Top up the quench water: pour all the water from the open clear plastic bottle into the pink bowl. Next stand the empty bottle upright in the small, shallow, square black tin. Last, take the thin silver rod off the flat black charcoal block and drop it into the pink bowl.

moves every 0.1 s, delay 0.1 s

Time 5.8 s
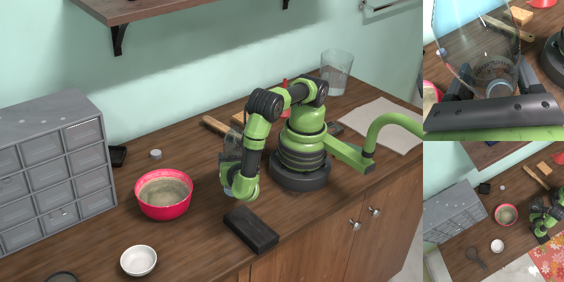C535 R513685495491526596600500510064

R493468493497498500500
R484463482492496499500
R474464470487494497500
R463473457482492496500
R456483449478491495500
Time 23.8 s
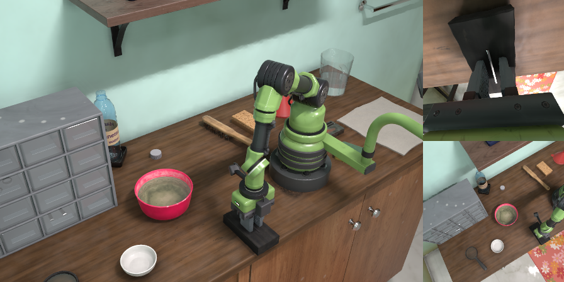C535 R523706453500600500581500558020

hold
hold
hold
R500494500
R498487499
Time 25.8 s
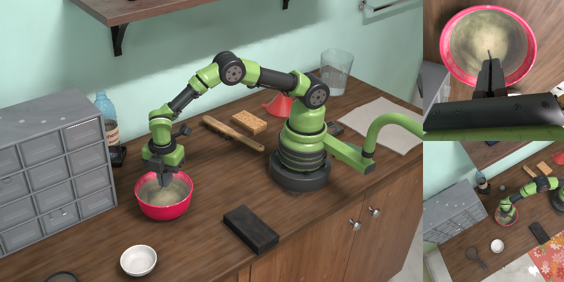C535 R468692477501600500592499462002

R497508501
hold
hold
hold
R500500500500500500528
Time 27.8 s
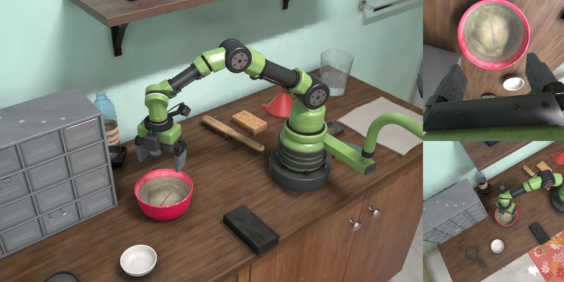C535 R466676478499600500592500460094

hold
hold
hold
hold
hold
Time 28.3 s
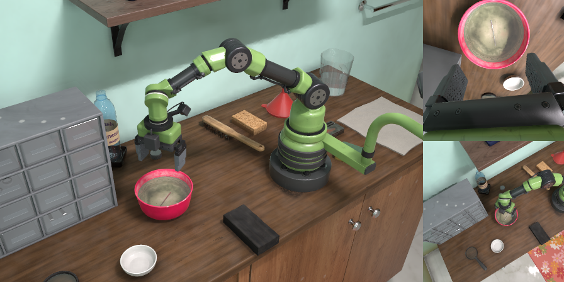C535 R466675478500600500592500460094

hold
hold
hold
hold
hold
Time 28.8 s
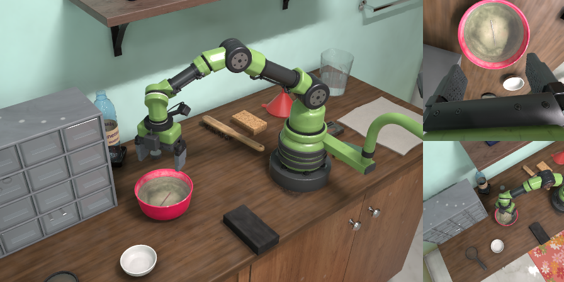C535 R466675478500600500592500460094

hold
hold
hold
hold
hold
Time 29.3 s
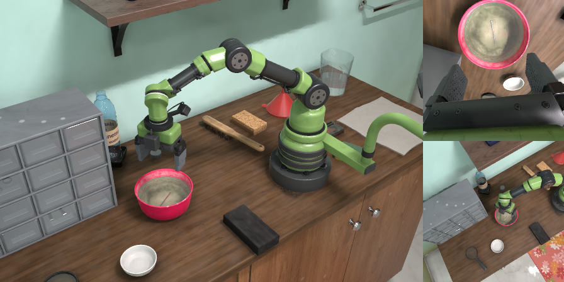C535 R466675478500600500592500460094

done
